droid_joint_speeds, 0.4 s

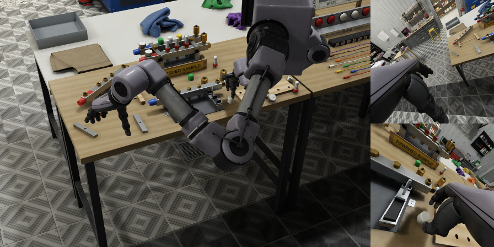R joints -48 8 113 -36 -63 97, 139 -398 57, 0 0 -100, 27 -96 0, 46, tips 15 17 125, 23 77 125, 5 77 125, -11 40 66, -27 38 59. L joints 23 63 119 80 -86 -3, 480 400 458, 0 0 -100, -82 57 0, 96, tips 15 12 123, 26 -105 124, 5 -106 125, -16 -106 122, -40 -102 103. Torso joints 704. Base. Camera 146 1502 1335, 9 -79 -61, -99 -11 -1

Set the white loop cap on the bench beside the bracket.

[0.01, -0.01, -0.03, -0.01, 0.01, 0.00, 0.52, 0.000, 0.000, 0.000, 0.000, 0.000, 0.000, 0.000, 0.000, 0.000, 0.000, 0.000, 0.000, 0.000, 0.000, 0.000, 0.00, 0.00, 0.00, 0.00, 0.00, 0.00, 0.00, 0.000, 0.000, 0.000, 0.000, 0.000, 0.000, 0.000, 0.000, 0.000, 0.000, 0.000, 0.000, 0.000, 0.000, 0.000, 0.000, 0.000, 0.000, 0.000]
